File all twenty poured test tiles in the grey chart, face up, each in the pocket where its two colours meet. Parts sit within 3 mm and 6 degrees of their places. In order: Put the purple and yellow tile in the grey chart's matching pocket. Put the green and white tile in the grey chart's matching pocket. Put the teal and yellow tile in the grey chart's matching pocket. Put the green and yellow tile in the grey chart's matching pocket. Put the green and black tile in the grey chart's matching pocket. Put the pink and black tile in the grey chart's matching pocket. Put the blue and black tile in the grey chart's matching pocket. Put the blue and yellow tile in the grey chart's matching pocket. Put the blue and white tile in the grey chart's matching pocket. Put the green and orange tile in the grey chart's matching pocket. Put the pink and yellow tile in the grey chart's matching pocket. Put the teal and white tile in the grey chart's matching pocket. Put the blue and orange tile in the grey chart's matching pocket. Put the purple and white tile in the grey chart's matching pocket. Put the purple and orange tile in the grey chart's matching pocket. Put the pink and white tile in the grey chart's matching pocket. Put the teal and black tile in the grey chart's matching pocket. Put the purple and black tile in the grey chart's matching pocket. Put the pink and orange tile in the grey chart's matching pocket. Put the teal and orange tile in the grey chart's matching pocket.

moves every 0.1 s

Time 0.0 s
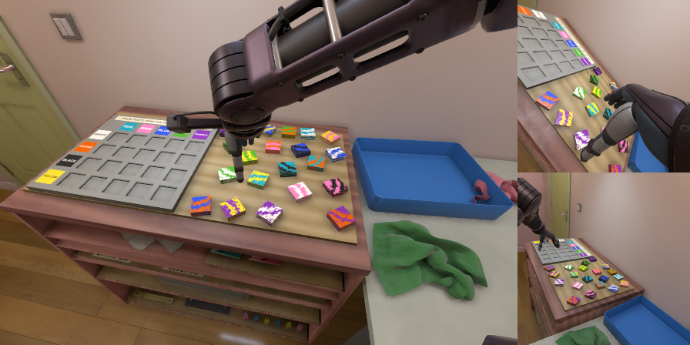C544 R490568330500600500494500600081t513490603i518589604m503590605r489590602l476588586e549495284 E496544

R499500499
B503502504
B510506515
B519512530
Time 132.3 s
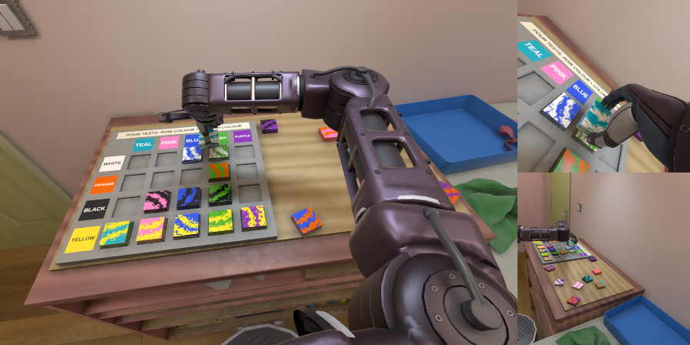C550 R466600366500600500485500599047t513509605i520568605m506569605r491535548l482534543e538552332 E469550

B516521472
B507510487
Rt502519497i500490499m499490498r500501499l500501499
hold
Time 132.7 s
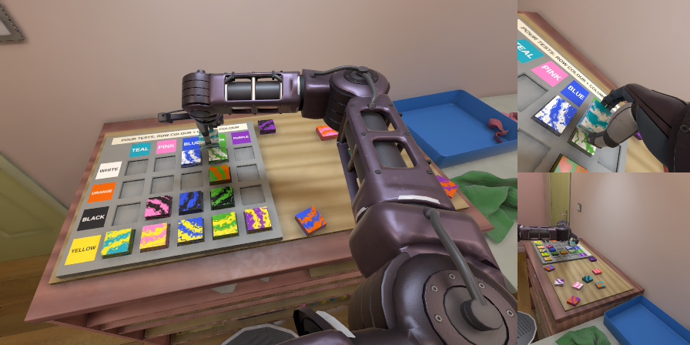C550 R466599365500600500485500599047t513509605i520568605m505568605r491535547l482535543e537552331 E469550

hold
hold
hold
hold
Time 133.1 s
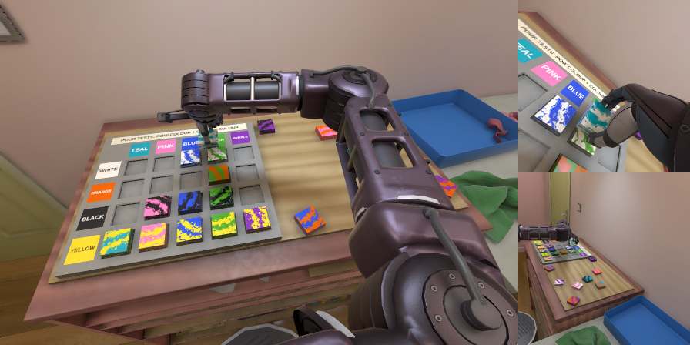C550 R466600365500600500485500599047t514509605i520568605m505568605r491535547l482535542e537552331 E469550

hold
R489500496
R476501493
R459503490
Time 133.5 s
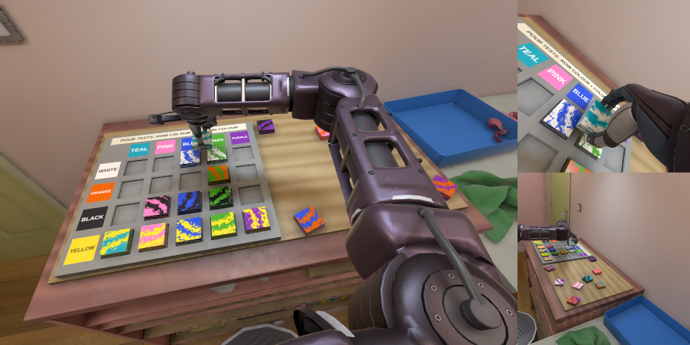C550 R460600364500600500485500599047t514509605i520568605m505568605r491535547l482535542e533553332 E469550

R449504488
R444505486501499500500
R444505486
R443506486
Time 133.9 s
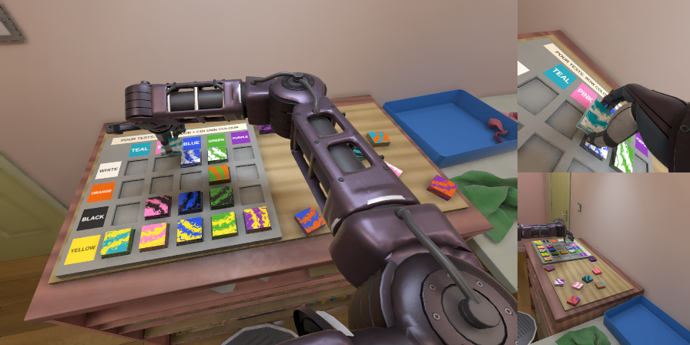C550 R439602360500600500484500599047t514509605i520568605m505568605r491535547l482535542e514554330 E469550

R443506487
R448508488500499500500
R456509489
R466509491
